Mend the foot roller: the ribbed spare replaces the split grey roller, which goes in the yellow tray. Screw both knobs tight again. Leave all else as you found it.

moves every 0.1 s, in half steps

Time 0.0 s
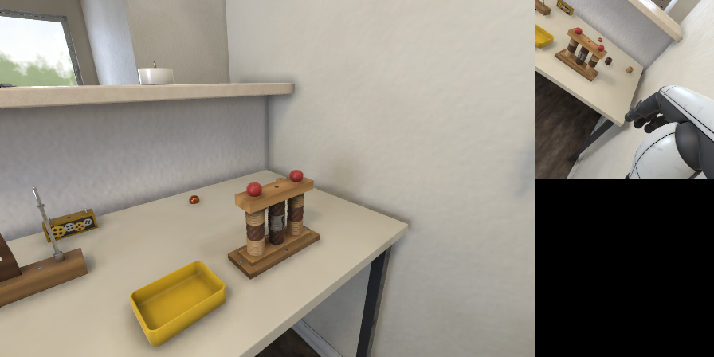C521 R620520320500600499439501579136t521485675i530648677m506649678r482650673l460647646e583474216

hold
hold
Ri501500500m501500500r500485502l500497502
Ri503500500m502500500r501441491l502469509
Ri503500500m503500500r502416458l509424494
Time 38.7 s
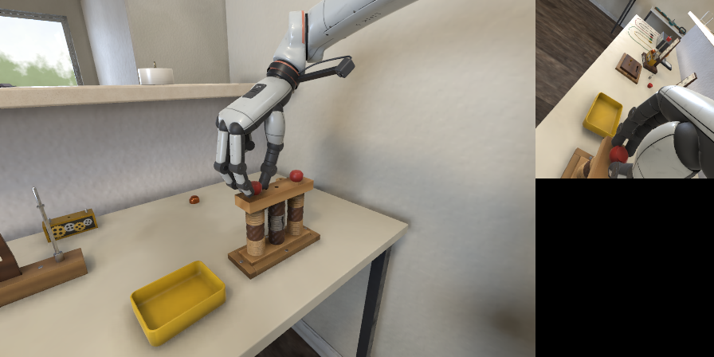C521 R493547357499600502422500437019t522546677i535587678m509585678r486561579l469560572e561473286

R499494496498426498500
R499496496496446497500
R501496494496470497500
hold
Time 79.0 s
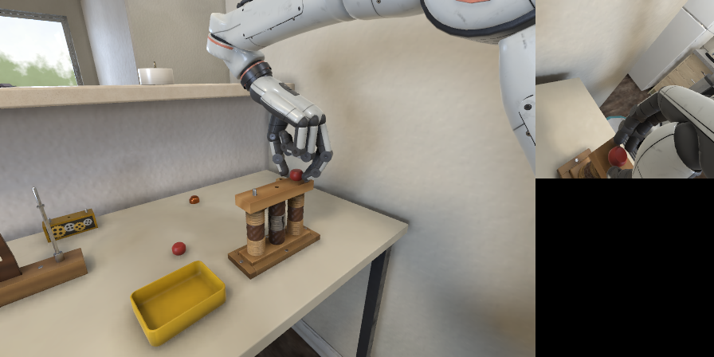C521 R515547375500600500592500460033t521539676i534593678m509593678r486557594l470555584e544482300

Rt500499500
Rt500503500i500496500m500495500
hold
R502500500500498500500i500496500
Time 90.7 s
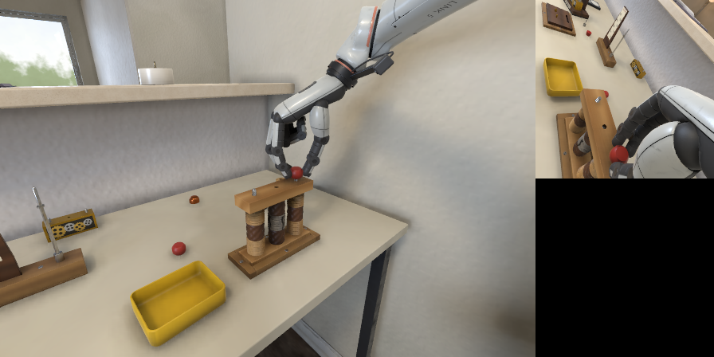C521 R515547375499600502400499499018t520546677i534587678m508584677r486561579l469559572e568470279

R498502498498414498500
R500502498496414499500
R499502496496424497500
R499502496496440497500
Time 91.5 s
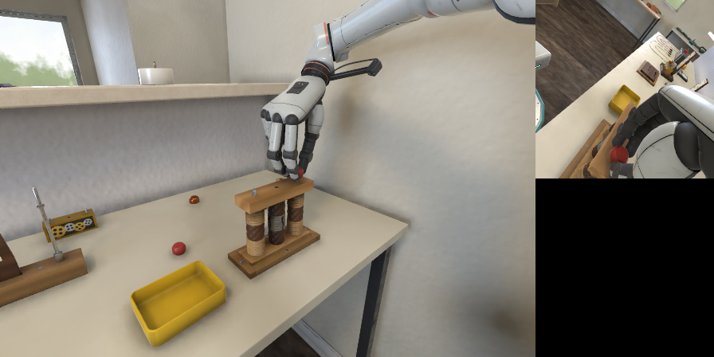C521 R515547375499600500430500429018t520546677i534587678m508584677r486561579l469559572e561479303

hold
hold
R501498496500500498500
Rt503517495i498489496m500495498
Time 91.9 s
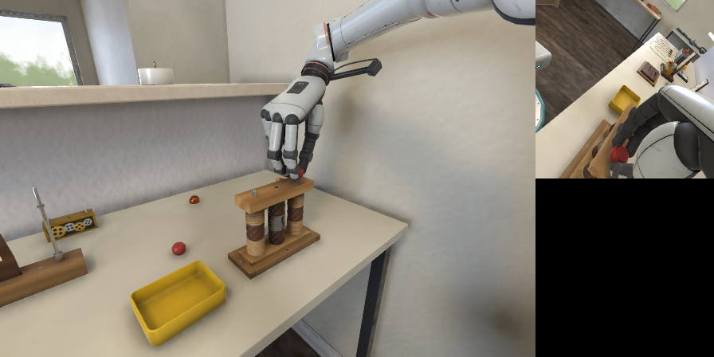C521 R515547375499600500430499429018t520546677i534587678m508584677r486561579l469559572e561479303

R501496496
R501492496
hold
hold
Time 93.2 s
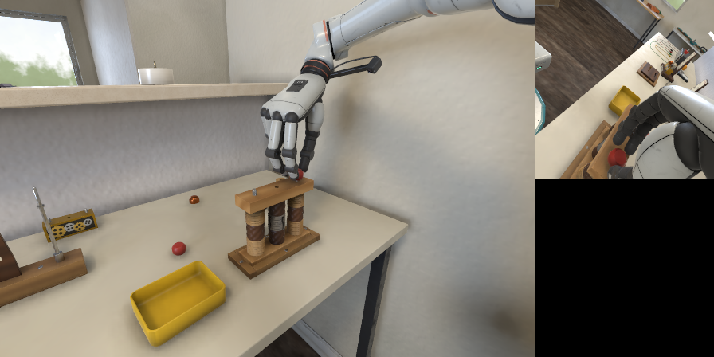C521 R515546375500600500430500429030t521540677i535593678m508591677r486560581l469558574e561479303

Rt501498500i499502500r500496507l501497508
Rr500498508l500499505
Rm501501500r500500506l500500504
Rr500500506l501500502
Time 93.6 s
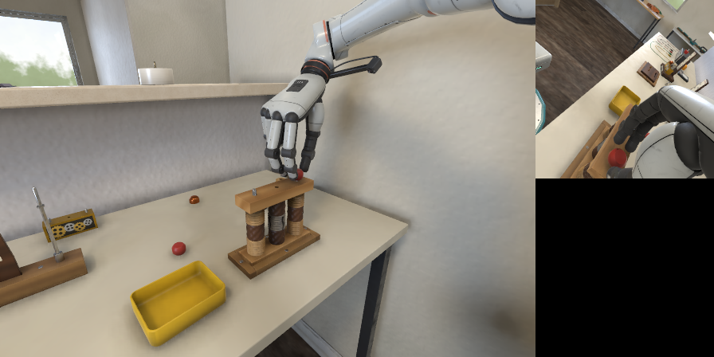C521 R515546375500600500430500429033t521539677i534594678m508593677r486557589l469556580e561479303

R502500498r500500503l501500502
R502502498r500500503l501500503
R502504498500510500500
R502502498500530500500l500500502
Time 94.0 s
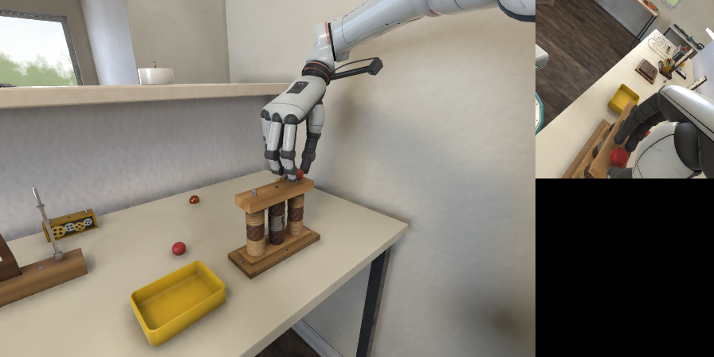C521 R515547375500600500426500433033t521539677i534594678m509594678r486557594l470556584e561478302

R502498498500552500500
R501496496500572500500
R501496496502586502500
R501496496504588501500
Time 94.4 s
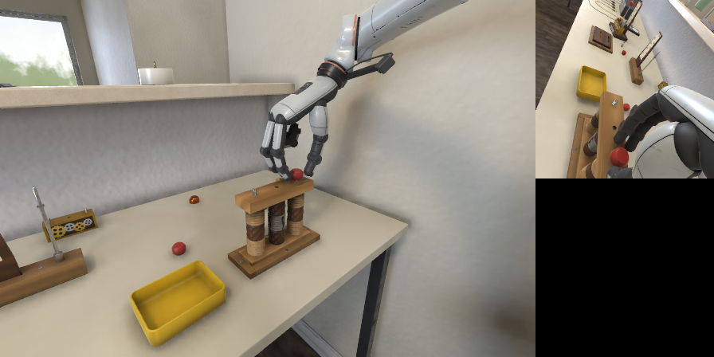C521 R515547375501600499401501483033t521539677i534594678m509594678r486557594l469556584e566473288

R499494496504586501500
R500496498504580503500
R500496498504572503500
R500496498504566501500
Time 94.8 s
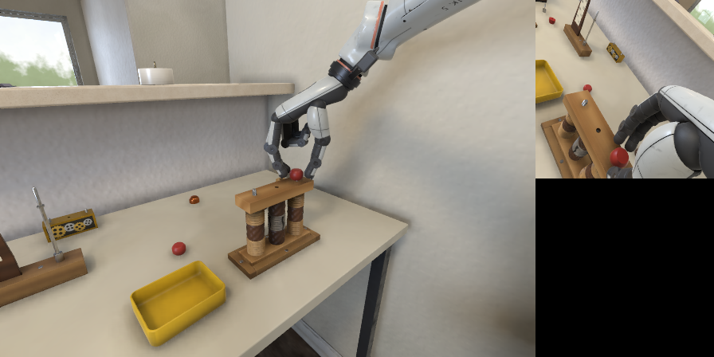C521 R515547375500600499406501535033t521539677i534594678m509594678r486557594l469556584e570469269

R500496498504562499500
R500498498502556500500
R500498498502552500500
R500498500502550500500
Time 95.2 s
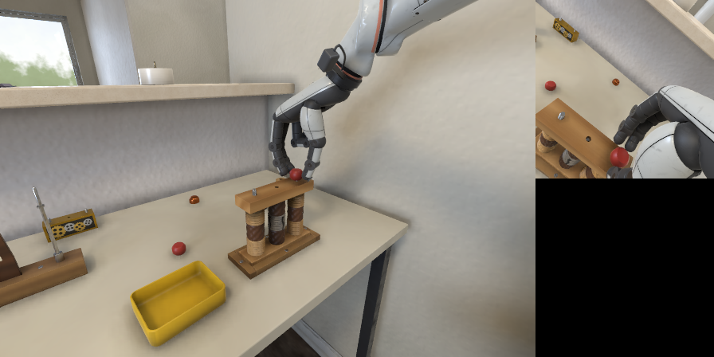C521 R515547375500600499434501575033t521539677i534594678m509594678r486557594l469556584e573469258

R500498500502548500500
R502498500502550500500
R502498500502546500500
R500496500502528498500
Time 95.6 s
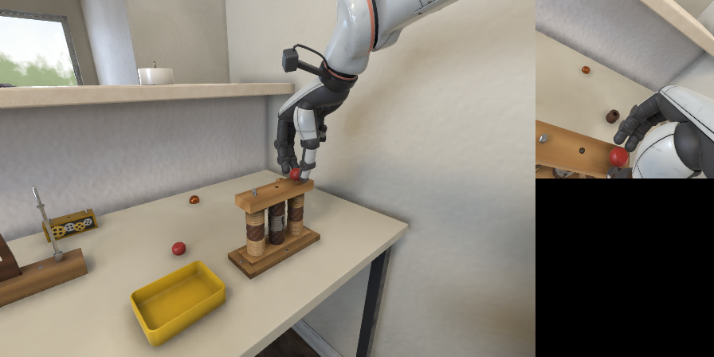C521 R515547375499600499461500592033t521539677i534594678m509594678r486557594l469556584e575470253

R500498500502510498500
hold
hold
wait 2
R500500500
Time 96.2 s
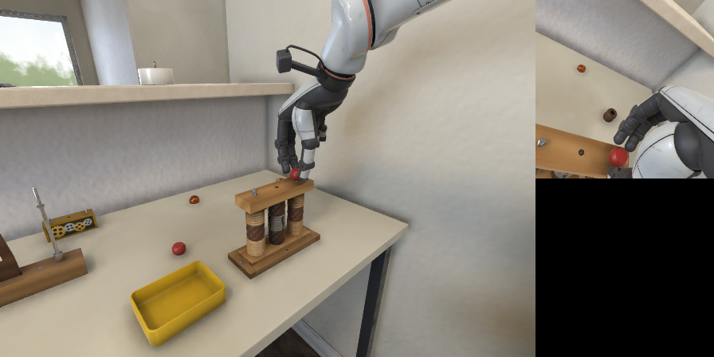C521 R515546375500600500465500594033t521539677i534594678m509594678r486557594l469556584e576470253

R498500500
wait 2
R502498500
hold
Rt500506500i500494500m500496501
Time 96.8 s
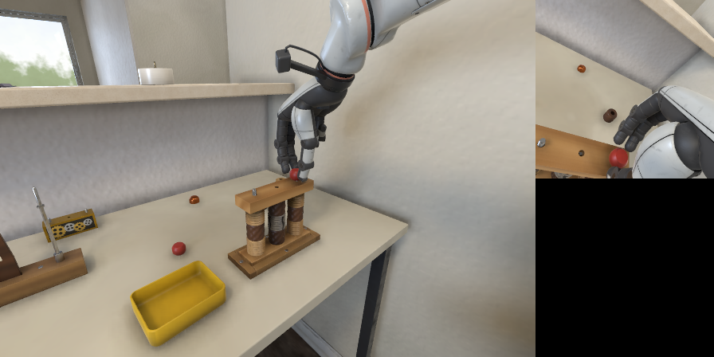C521 R515546375500600500464500593033t521539677i534594678m509594678r486557594l469556584e576470253

R502500500500498500500
Rt500506500i500494500m500495500
R500500500500498500500t500501500i500494500m500494500
R500500500500496500500t500500499i500499499m500494499
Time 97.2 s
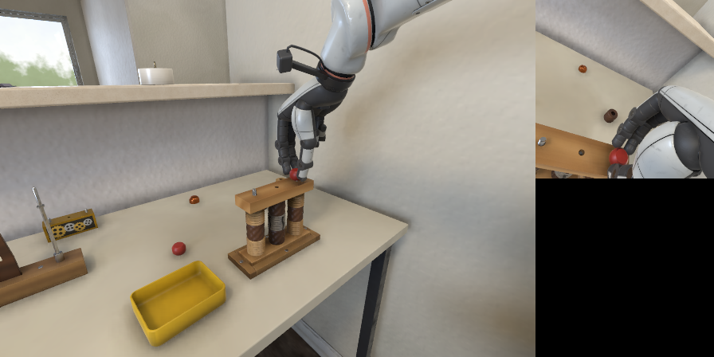C521 R515546375500600500463500593023t521543677i534587679m509589678r486557594l469556584e576470253

R502502500t500505498i500497499m500499499
R502502498500488500500t501513497i499495498m500497498r500500497l501500498
R502500498500468500500t501516496i499493498m499496497r500500496l501501496
R502500500500456500500m499494498r500500496
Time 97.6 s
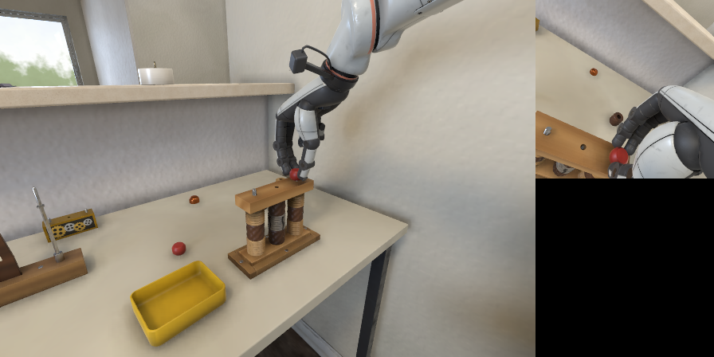C521 R515547375501600500452500588021t522545677i534587678m509588678r486557591l470556582e575470254

R502500502500452500500t500515496i498491498m500493498r500500496l501501496
R502500502500450502500t499517495i498491497m500493497r500500496l501501497
R500500502500450502500t497518495i498490497m500493497r500500496l501501497
R500500502500448502500r499501496l500501497
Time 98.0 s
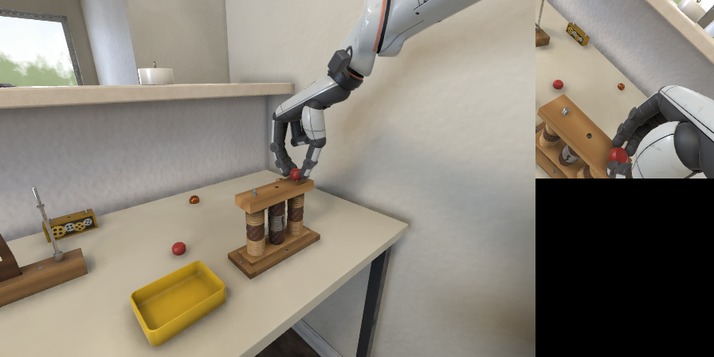C521 R515546375500600501420500561019t525546677i534586678m508586677r486557586l470557577e572469259

R500502502498440500500t496518495r499501496l500501497
R502504502498434500500
R500506502498430500500t495511496i499494498m500497499r500501497l500501497
R500508502498424500500t493505498i499498499m501498499r500502498l500500499
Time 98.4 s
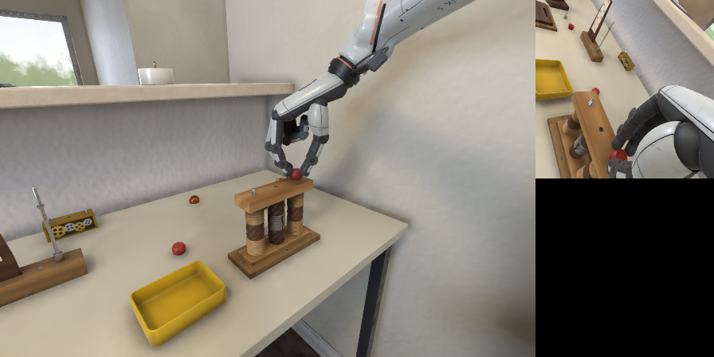C521 R515545375500600502401500514014t526549676i533583677m508586677r486559582l469559574e569469272

R500510502498418498500t493502499i500499500m501499500r500501501l500499501
R500510502496414499500r500500503l501499503
R500510502496412499500r500499504l501499504
R500510500496418499500l501499503
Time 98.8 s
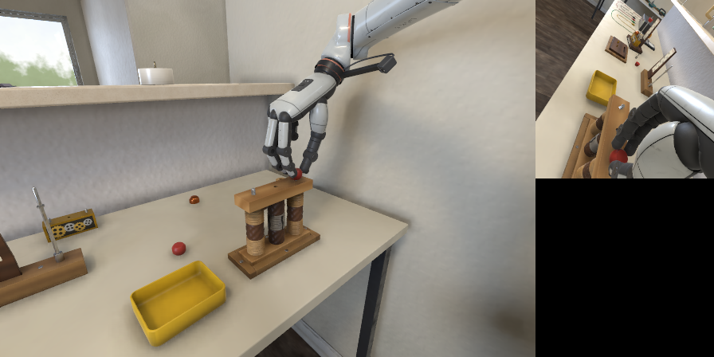C521 R515546375499600502413500451017t522547676i534584678m509586677r486559585l470557577e565474292

R500510498496432497500i500499500m500499500r500500502
R498508498496454497500
R498508498496478499500
hold
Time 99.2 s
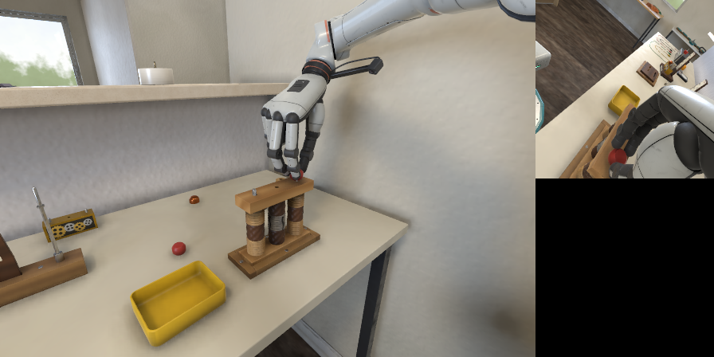C521 R515546375499600501430500429018t520546676i534585678m509585677r486559586l470557578e561478302

hold
R500504498
R500502498
R500500498500500498500
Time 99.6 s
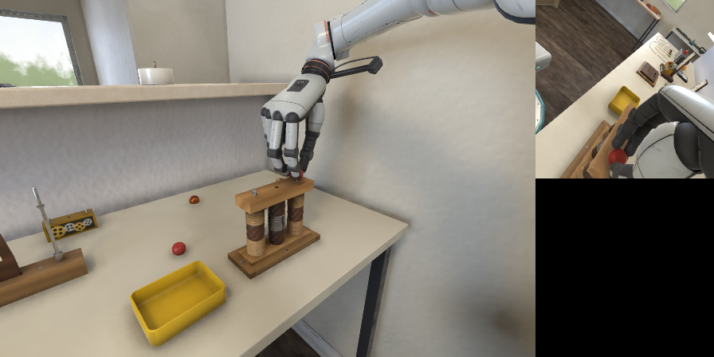C521 R515546375499600500430499429018t520546676i534585678m509586677r486559587l470557578e561479302

R500498498
R500496498t500506499m500501500r500500501l500500501
Ri499497499
Rt501506499i499497499m500499500
hold
Rl501500500
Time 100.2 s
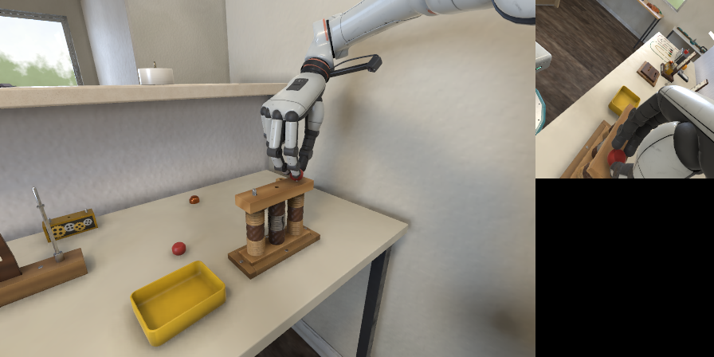C521 R515545375500600500430500429016t520547676i534584678m509585677r486559587l470557579e561479303

hold
Rt501504499
Rt500501500i500499500l499500500
R502498498500502500500t500499500i500501500m500501500
Rt500499500i500502500m500502500
R502500498500502500500t500498500i500503500m500503500l501500500
R500500498500504500500t500497500i500503500m500503500l501500500
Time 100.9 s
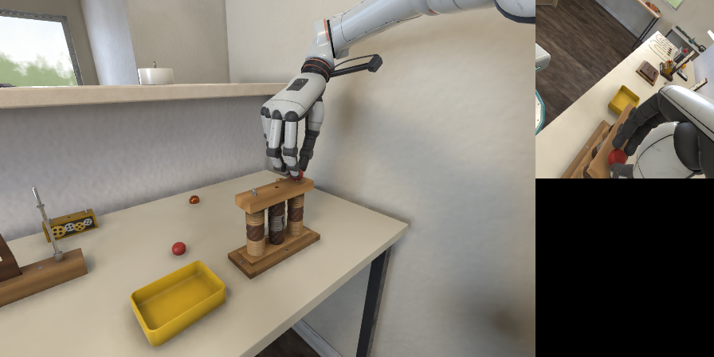C521 R515545375500600500429500430021t519545677i534587678m509587677r486559587l469557579e561478302

R500498498500506500500t501494500i500507500m500506500r500500501l501500501
R502500498500516500500t501493500i500507500m500506501r500500503l500500502
R504502498500528500500t502495500i500506500l501499503
R502504498500546502500t501498500m500502500r500500503l501499504
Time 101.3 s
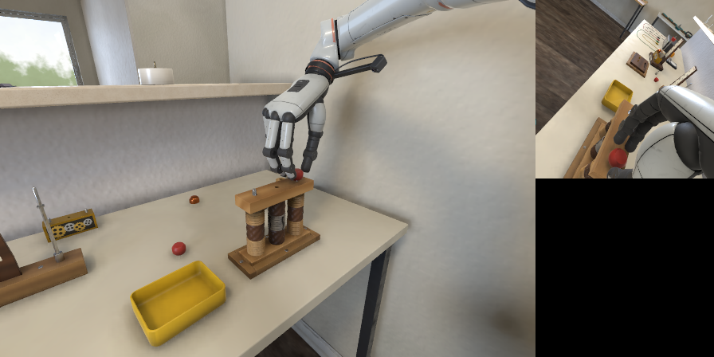C521 R515546375501600499421500439034t520538677i534594678m509593678r486559590l469556581e562477300

R502506500502556502500m500501500r500500503l500500502
R502504500502550502500m500501500r500499502l500500502
R500502498502538502500r500499502
R502500500502520502500
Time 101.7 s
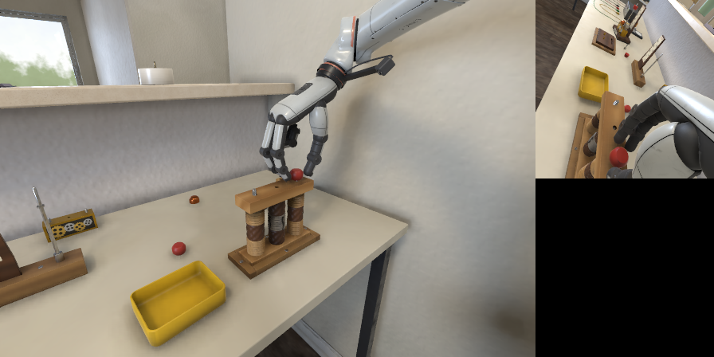C521 R515547375500600499404500471035t521538677i534595678m509594678r486558593l469556584e566473290

R502498500
hold
hold
Rt500503500i500498500m500497500
R502500498500498500500t500505500i500495500m500495500
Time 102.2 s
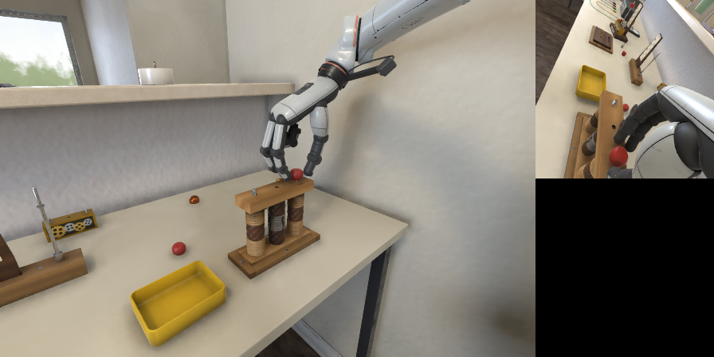C521 R515547375500600500404500473032t521539677i534594678m509593678r486558594l469556584e566473288

Rt500505500m500495500
R500498498500498500500t500505500i500495500m500495500
R500498498500496500500t500501500i500495500m500495500
Rt500499500i500495500m500495500
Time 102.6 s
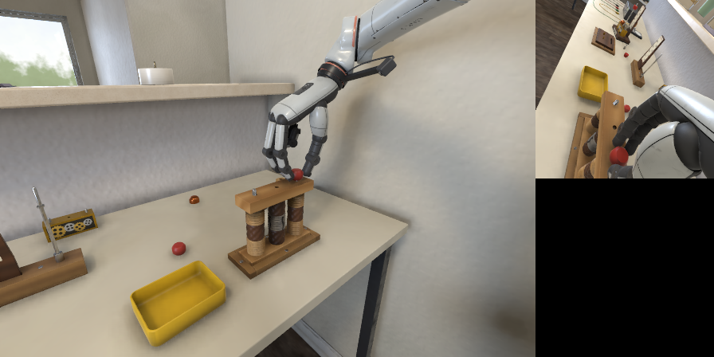C521 R515547375500600500404500471024t521542677i534588678m509587678r486558594l469556584e566473289

R500500500500498500500i500495500m500499500
Rt501506499i499499500m500499499
R502498498500498500500t501514497i499497499m500496498r499500497l501500497
R502498498t501515496i499496498m500495498r500500496l501501496
